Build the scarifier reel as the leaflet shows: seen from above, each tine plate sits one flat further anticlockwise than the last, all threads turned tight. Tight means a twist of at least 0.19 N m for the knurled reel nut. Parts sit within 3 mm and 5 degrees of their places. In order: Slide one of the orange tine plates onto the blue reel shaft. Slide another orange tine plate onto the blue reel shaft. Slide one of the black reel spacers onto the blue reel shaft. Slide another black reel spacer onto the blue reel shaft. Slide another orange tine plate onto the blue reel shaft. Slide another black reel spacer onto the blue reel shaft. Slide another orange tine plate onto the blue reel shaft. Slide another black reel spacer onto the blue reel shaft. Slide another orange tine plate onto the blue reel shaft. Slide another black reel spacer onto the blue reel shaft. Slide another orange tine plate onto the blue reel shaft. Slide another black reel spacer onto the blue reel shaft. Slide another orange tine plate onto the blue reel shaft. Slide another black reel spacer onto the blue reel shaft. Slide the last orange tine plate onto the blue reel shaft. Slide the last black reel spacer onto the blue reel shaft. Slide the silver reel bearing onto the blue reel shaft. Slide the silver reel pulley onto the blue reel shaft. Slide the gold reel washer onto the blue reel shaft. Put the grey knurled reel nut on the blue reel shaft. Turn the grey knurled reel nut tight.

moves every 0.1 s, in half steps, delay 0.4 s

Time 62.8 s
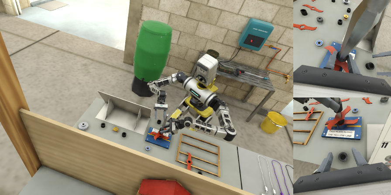C542 R585783498505568427400500493060e570777601 L582771459427568508511500599033e692730438

hold
hold
L500500500500500500527
hold
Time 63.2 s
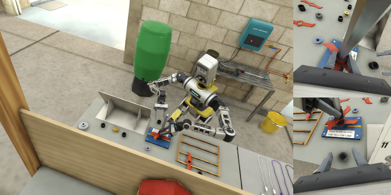C542 R585783498505568427400500493060e570777601 L582776459427568508511500599033e692732437

hold
L500500500
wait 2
L518494498
L539488494
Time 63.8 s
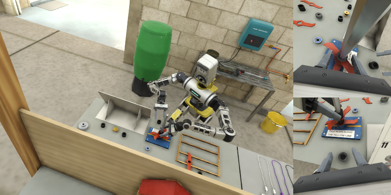C542 R585783498505568427400500493060e570777601 L582776459427568508511500599060e692732437

L561482481500498500500
L574482463500496500500
L568490439502494499500
L554500417502492499500
L545506406500490500500
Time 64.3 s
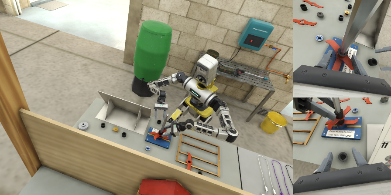C542 R585783498505568427400500493060e570777601 L588774458427568508511500599060e696732437

L541508403500488500500e540502508
L541506403499488498500
L541506403499488498500
L539508405500488500500
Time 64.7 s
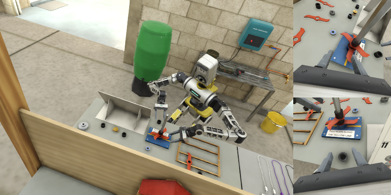C542 R585783498505568427400500493060e570777601 L602772443427568504505500600060e713733437

L539508405500488500500
L539506405500488500500
L541508403500488500500
L540508402500490500500
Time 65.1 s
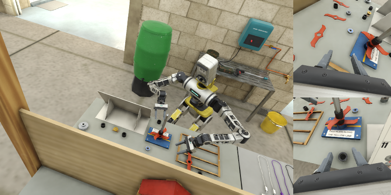C542 R585783498505568427400500493060e570777601 L611774421427568497496500600060e720734439

L540508402500490500500
L539506405498488501500
L539510407497488499500
L533522420499490498500e472504494
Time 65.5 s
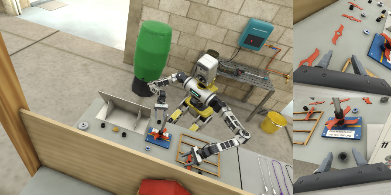C542 R585783498505568427400500493060e570777601 L619775400427568491487499599060e723736439

L526532436500492500500
L514532463
L506530487
L502516496499498498500
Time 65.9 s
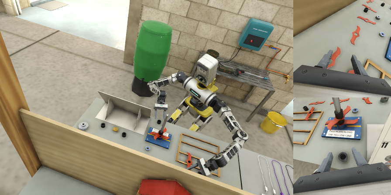C542 R585783498505568427400500493060e570777601 L628778379428568485479500598060e719738438

hold
hold
hold
L500510500
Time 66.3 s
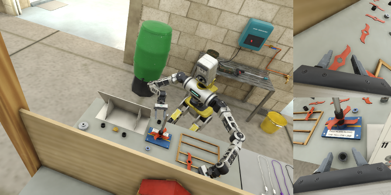C542 R585783498505568427400500493060e570777601 L631784372429568483477500597060e714740438

L501522502
L503532501
L502534499
L500530500
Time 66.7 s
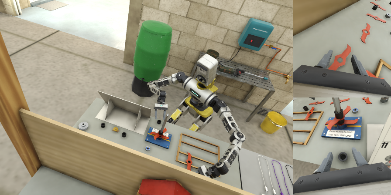C542 R585783498505568427400500493060e570777601 L631784372429568483476500597060e714740438

L500520500
L500510500
hold
hold
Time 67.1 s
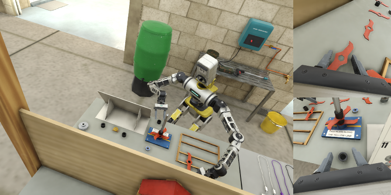C542 R585783498505568427400500493060e570777601 L631791372429568483476500597060e714742438

L500502500500498500460
L500502500500498500460
L500502500500500500460
L500502500500500500490
L500502500500500500490
